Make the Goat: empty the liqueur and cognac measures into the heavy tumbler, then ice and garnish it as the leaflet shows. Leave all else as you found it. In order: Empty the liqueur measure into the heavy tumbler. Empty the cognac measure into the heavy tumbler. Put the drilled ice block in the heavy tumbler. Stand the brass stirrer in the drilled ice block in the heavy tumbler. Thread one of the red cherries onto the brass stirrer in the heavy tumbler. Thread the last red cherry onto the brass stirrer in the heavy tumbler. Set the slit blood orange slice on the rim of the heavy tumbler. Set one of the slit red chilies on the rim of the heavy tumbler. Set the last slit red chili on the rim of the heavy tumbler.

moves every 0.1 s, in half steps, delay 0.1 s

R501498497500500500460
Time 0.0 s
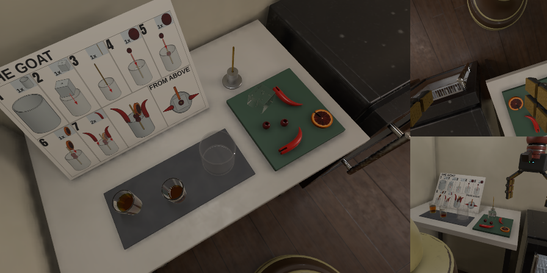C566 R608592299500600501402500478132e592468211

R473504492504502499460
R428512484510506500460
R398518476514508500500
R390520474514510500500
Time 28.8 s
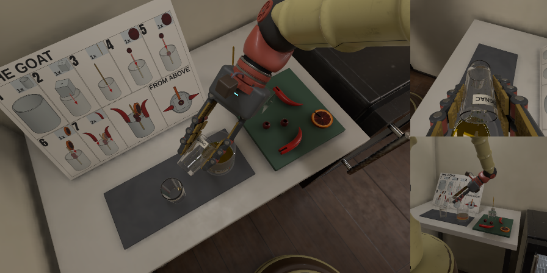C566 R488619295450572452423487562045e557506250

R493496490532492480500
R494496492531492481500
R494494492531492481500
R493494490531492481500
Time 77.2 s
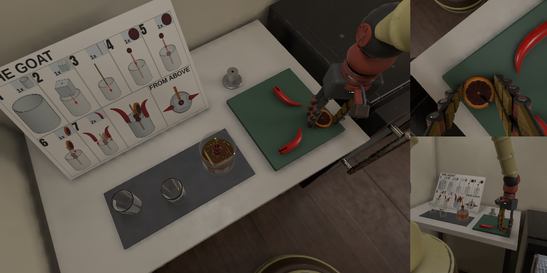C566 R567646328500600500400500507051e577502256

R488450496491508501500
R475452495482514503500
R465472492473520504500
R461484496470524506500
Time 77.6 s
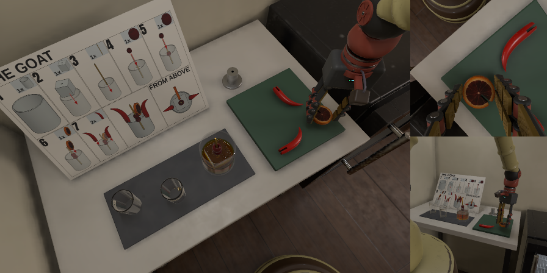C566 R562638327498599488402500517051e575501257

R461486496469524507500
R461486493469524507500
R462484490470524506500
R462484490470524506500
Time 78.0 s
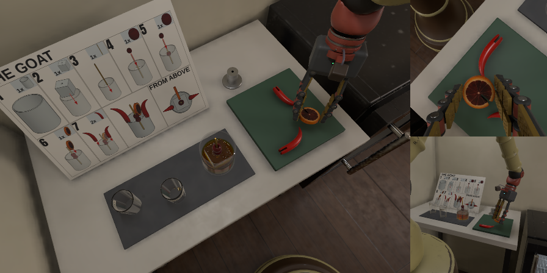C566 R554636327491595469405502532051e574506263

R461484493470524506500
R459484494470524506500
R459484494470524506500
R461484493470524506500
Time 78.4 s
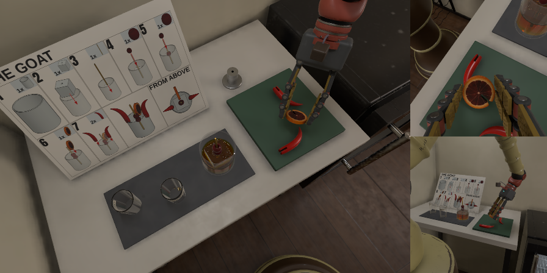C566 R544632326480584450413508549051e572516273

R463484492470524506500
R461484493470524506500
R461484493469524507500
R461484493469526507500
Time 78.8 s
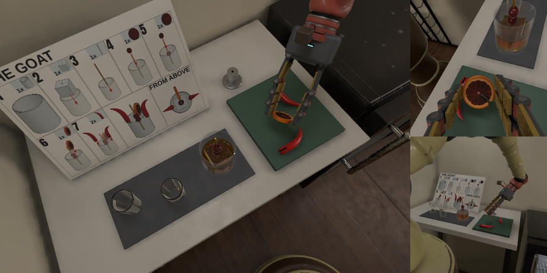C566 R537630324469573439421516559051e572522277

R462484495470526506500
R461484493470524506500
R461484493471524508500
R461484493470524506500
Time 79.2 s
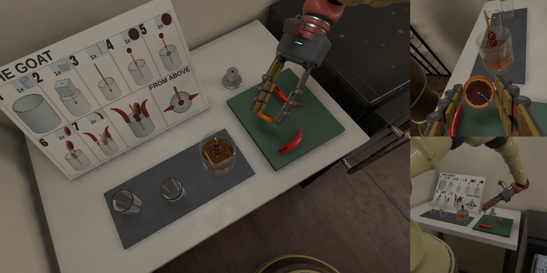C566 R527626323453555431433529568051e572532283

R462484495470526506500
R462484495470526506500
R462482495470526506500
R462482495470524506500
